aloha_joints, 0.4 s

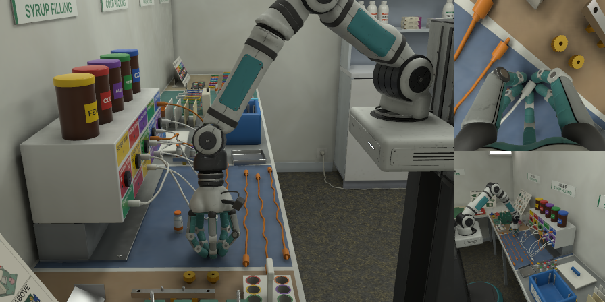R joints -23 46 100 32 31 10, 552 285 821, -2 29 -96, 97 -24 -9, 24, tips 0 -20 145, 19 -6 145, 12 16 145, -11 16 145, -19 -6 145. Torso joints 697. Base. Camera 496 1192 1375, 2 -94 -33, -100 -2 -2
[-0.402, 0.810, 1.750, 0.558, 0.548, 0.178, 0.15, 0.000, -0.020, 0.145, 0.019, -0.006, 0.145, 0.012, 0.016, 0.145, -0.011, 0.016, 0.145, -0.019, -0.006, 0.145, 0.697, 0.000, 0.000, 0.000]

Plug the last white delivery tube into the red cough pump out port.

[-0.260, 0.842, 1.799, 1.102, 0.695, -0.430, 0.14, 0.000, -0.020, 0.146, 0.018, -0.006, 0.145, 0.011, 0.015, 0.145, -0.011, 0.015, 0.145, -0.019, -0.006, 0.145, 0.697, 0.000, 0.000, 0.000]
